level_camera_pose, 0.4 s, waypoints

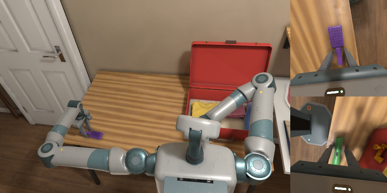R 189 1272 758, 0 100 0, 11 0 99, 52. L -525 1274 945, 0 100 0, -32 0 -95, 45. Base. Camera 2050, -8 72 69, 99 11 0
R547818439500600500511500599052 L369819486500600500468500405045 B500500500

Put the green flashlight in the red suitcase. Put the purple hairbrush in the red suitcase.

R548818439500600500511500599052 L369819486500600500467500405045
